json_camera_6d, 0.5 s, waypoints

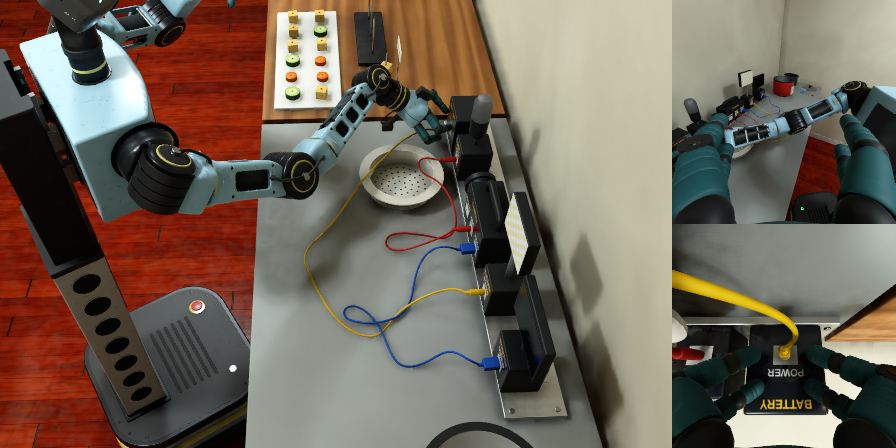R 255 -226 1564, 81 36 47, -3 -77 64, 40, tips 19 -28 112, 19 28 112, -19 28 112, -19 -28 112. L -146 -466 1351, 36 84 -41, -92 23 -33, 112, tips 19 66 131, 19 -66 131, -19 -66 131, -19 66 131. Base. Camera 1981, 0 -64 -77
{"right": {"position": [0.255, -0.226, 1.564], "rotation": [-0.589, 0.533, 0.607, -0.034, -0.767, 0.641], "gripper": 0.040, "thumb": [0.019, -0.028, 0.112], "index": [0.019, 0.028, 0.112], "middle": [-0.019, 0.028, 0.112], "ring": [-0.019, -0.028, 0.112]}, "left": {"position": [-0.146, -0.466, 1.351], "rotation": [0.180, -0.496, -0.849, -0.916, 0.231, -0.328], "gripper": 0.112, "thumb": [0.019, 0.066, 0.131], "index": [0.019, -0.066, 0.131], "middle": [-0.019, -0.066, 0.131], "ring": [-0.019, 0.066, 0.131]}, "base": [0.000, 0.000, 0.000]}

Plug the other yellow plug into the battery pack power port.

{"right": {"position": [0.197, -0.261, 1.519], "rotation": [-0.643, 0.508, 0.574, -0.037, -0.769, 0.639], "gripper": 0.040, "thumb": [0.019, -0.029, 0.112], "index": [0.019, 0.028, 0.113], "middle": [-0.019, 0.029, 0.112], "ring": [-0.019, -0.029, 0.112]}, "left": {"position": [-0.146, -0.466, 1.351], "rotation": [0.181, -0.495, -0.850, -0.916, 0.231, -0.329], "gripper": 0.112, "thumb": [0.019, 0.066, 0.131], "index": [0.019, -0.066, 0.131], "middle": [-0.019, -0.066, 0.131], "ring": [-0.019, 0.066, 0.131]}, "base": [0.000, 0.000, 0.000]}
